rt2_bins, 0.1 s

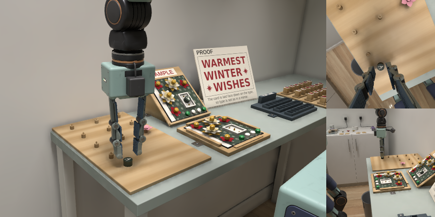R 484 38 55, 0 0 -100, -31 -95 0, 32. Base. Camera 1 422 363, 66 -67 -34, -70 -71 4

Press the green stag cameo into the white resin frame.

0 128 128 125 128 128 128 197 128 128 128
